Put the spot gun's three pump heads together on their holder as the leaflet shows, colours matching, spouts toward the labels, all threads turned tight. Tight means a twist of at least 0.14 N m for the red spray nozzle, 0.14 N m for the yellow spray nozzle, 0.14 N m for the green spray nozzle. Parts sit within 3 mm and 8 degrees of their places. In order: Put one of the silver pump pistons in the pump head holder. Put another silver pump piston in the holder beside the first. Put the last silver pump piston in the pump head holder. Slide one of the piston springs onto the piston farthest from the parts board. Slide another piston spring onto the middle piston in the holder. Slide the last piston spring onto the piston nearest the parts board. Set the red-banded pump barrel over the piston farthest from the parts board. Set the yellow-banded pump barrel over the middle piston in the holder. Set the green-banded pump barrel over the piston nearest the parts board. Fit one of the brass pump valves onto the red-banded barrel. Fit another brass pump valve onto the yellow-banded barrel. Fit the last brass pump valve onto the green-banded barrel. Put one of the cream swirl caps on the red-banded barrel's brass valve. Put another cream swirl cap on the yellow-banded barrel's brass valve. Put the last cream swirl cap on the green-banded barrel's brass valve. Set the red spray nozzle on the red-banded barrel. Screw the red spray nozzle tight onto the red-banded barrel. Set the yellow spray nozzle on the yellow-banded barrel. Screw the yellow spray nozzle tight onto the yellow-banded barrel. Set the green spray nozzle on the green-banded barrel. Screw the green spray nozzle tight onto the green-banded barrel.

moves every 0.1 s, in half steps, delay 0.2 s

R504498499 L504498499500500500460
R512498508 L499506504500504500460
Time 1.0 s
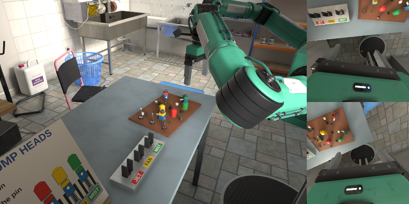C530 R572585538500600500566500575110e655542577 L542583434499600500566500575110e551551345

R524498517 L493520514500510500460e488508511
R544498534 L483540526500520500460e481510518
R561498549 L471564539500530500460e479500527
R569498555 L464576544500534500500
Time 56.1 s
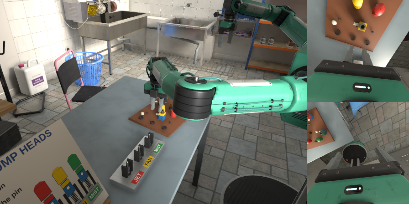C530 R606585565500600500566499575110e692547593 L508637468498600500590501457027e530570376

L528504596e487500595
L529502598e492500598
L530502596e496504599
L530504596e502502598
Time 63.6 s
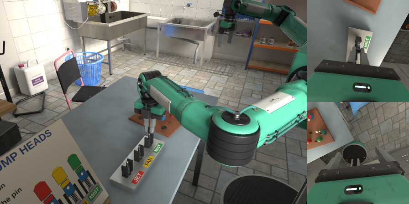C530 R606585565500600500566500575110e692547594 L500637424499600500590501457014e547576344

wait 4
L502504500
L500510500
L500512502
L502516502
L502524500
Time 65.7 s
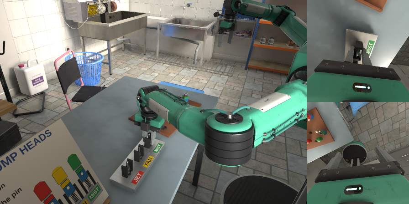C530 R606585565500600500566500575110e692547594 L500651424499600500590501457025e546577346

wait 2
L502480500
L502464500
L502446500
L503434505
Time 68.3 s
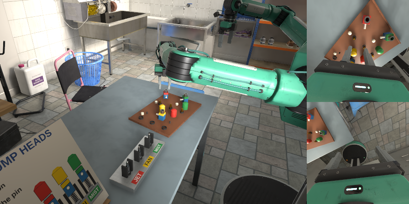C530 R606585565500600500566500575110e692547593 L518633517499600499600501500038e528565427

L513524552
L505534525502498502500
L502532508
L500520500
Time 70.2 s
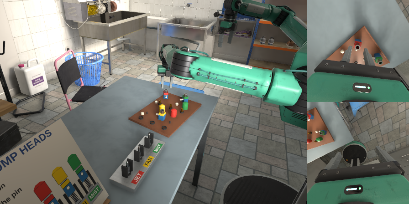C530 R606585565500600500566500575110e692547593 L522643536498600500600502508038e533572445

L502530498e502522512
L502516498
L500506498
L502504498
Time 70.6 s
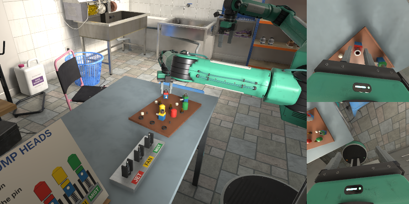C530 R606585566500600500566500575110e692547594 L522651536499600499600501507038e534575446

hold
hold
L500496498500500500483
hold
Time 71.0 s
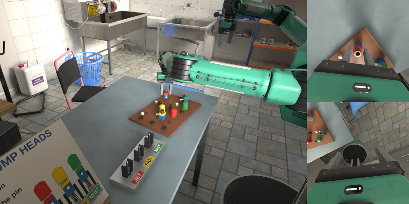C530 R606585566500600500566500575110e692547594 L522652536499600500600501507038e534576446

hold
hold
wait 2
L502482498
L500466492
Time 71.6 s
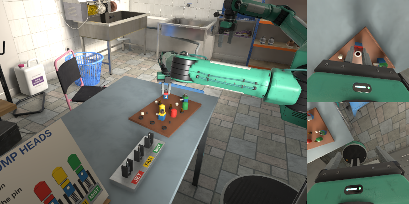C530 R606585565500600500566500575110e692547594 L521652536499600499600501507025e534576446

L494450469500494500500
L486444444500488500500
L479456421500484500500e478474431
L476476405500482500500e478478415
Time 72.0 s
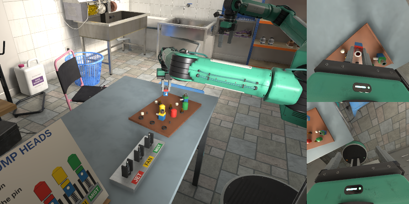C530 R606585566500600500566500575110e692547594 L520644531498600500599502510025e532573443

L473486399500480500500
L473486401498480498500
L475486401498480498500
L475486401500480500500e495492409
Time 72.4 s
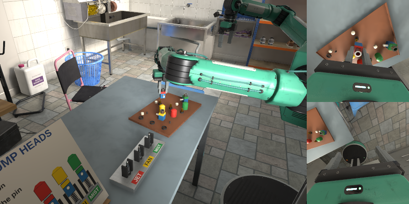C530 R606585565500600500566500575110e692547594 L515639511498600500597502524025e527568423

L475486401500480500500e500490412
L475486401498480500500
L473486401498480500500
L473486401500480500500
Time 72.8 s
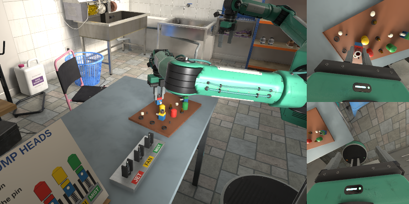C530 R606585565500600500566500575110e692547594 L509636489498600500592502539025e526566402

L476486403500480498500
L475484401500480498500e520504420
L475484401500480500500e523498426
L476486403498480500500
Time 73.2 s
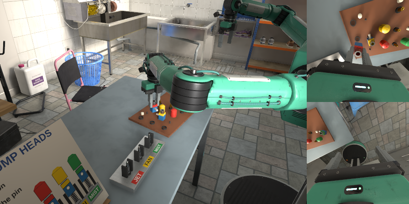C530 R606585565500600500566500575110e692547594 L503634467499600500585501553025e529567381

L476486403498480500500
L476486403500480500500
L476486403500482502500
L476486403498482500500
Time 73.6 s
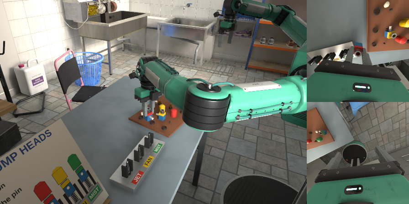C530 R606585565500600500566500575110e692547594 L498631445499600499576501565025e535568363

L476484403498480500500
L474484405500480500500
L476486403500480500500
L475486401498480502500
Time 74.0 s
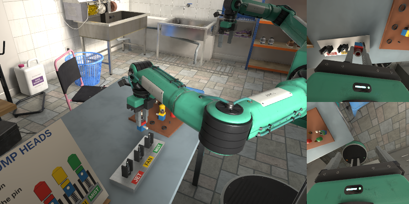C530 R606585565500600500566500575110e692547594 L492628423499600499565501576025e544572349

L476484403498480502500
L476486405500480500500
L478490413500480500500
L480500422498482500500
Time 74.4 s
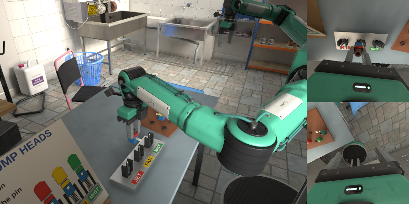C530 R606585565500600500566500575110e692547594 L486626401499600499552501585025e552576338

L487516448498490500500
L495530475500496500500
L500528492
L502518498
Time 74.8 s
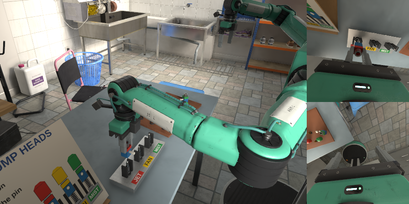C530 R606585565500600500566500575110e692547594 L482628386499600499543501590025e557578333

L502506502
L504500501
hold
hold
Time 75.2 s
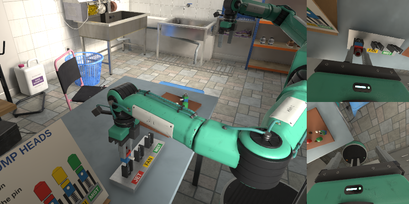C530 R606585565500600500566500575110e692547594 L482632386499600499543501590025e557578333

hold
hold
L502496502
L503496504
L505496503
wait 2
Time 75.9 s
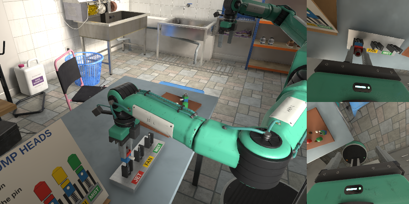C530 R606585565500600500566500575110e692547594 L482632386499600499543501590025e557578333

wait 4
L506502499
L508510498
L506512499
L504512499
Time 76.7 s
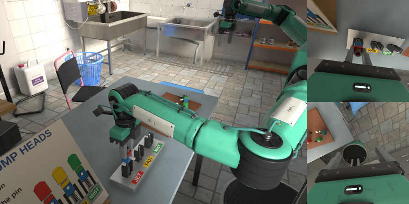C530 R606585565500600500566500575110e692547594 L483633386499600499543501590025e558578332

L502518500
L502522502
L502516502
L502512500
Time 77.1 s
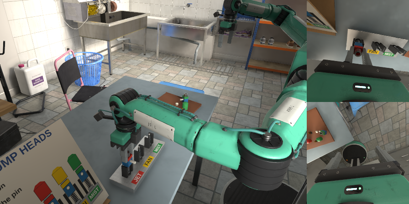C530 R606585565500600500566500575110e692547594 L483638386499600499543501590025e558578332

L502506500
L502502502
hold
hold
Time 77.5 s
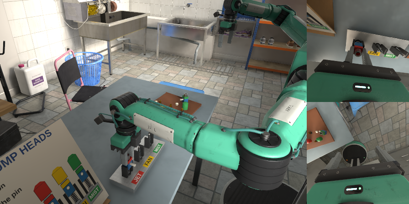C530 R606585565500600500566500575110e692547594 L483640386499600499543501590025e558578332

L502498500
hold
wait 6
L502496500500500500511
hold
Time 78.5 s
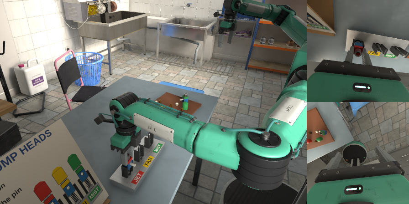C530 R606585565500600500566500575110e692547594 L483640386499600499543501590025e558578332

L502498502
hold
hold
hold
L502482500
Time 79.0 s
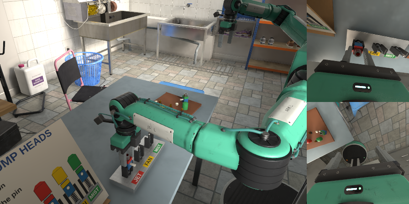C530 R606585565500600500566500575110e692547594 L483640386500600499543501590036e558578332

L502464502
L506444507
L509434514
L518450545
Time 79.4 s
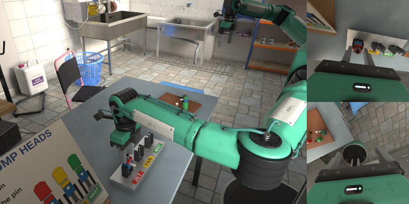C530 R606585565500600500566500575110e692547594 L483635386499600499543501590036e558578332

L528474576500502500500
L535492589
L536502593500502500500
L536506593500502500500
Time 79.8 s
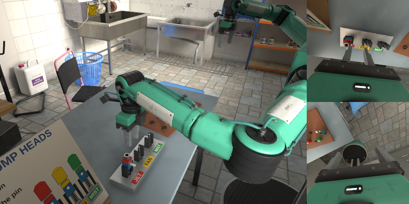C530 R606585565500600500566500575110e692547594 L487626398499600499544501590036e555577335

L536506593500502500500
L536504593500502500500e462486551
L536506593500504500500e460486553
L536504593e461486557
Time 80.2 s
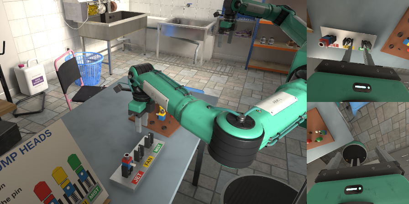C530 R606585565500600500566499575110e692547594 L494628419499600499545502589036e548576343

L536506593e460488563
L536504593502502500500e461492567
L536506593e462490573
L535504591500502500500
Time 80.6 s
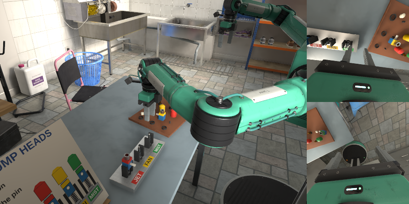C530 R606585565500600500566499575110e692547594 L501630440499600499547502588036e540572355

L536504593500502500500
L536506593500502500500
L533506591500502500500
L532512583502502500500e479498576
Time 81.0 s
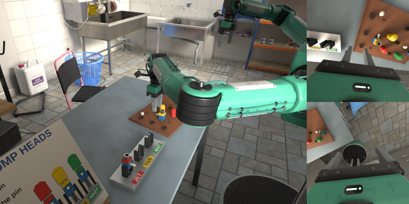C530 R606585565500600500566500575110e692547594 L508631461499600498548502588036e532571371

L526518568502502500500e485500564
L517526543e490506549
L510534520
L505530505
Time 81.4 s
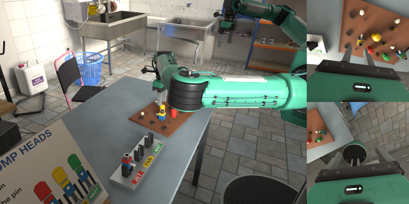C530 R606585565500600500566500575110e692547594 L514636479499600499549502587036e527571389

L502518500
hold
L502500500
hold
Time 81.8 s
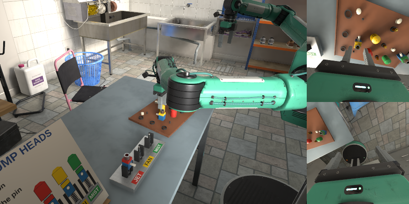C530 R606585565500600500566500575110e692547594 L514641480499600499549501587036e527572390

hold
hold
L502498498
L501498496
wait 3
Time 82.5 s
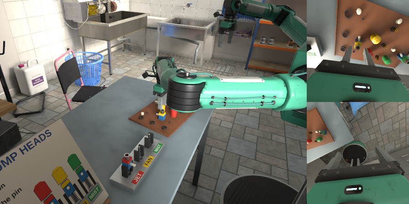C530 R606585565500600500566500575110e692547594 L514641480499600499549501587036e527573390

L504512499500502500500
L505528497500504502500
L504538497500504502500
L502542500
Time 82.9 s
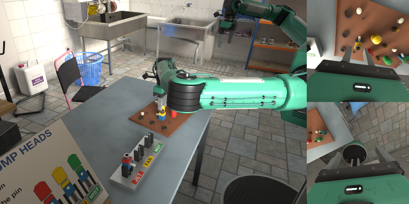C530 R606585565500600500566500575110e692547594 L515643479499600499550501586036e527573390

L502532500
L502518500
L502508500
hold
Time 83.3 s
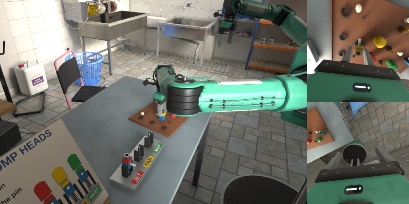C530 R606585565500600500566500575110e692547594 L515651479498600499551502586036e526577390

hold
L502498498500500500485
hold
hold
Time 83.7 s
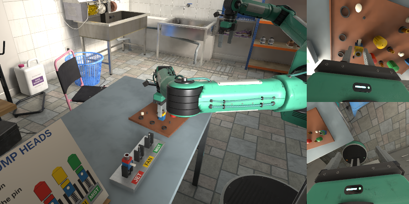C530 R606585565500600500566500575110e692547594 L515652479498600499551502586036e526577390

hold
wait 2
L502482500
Re496504501 L501462496e500480500
L497450486500506500500
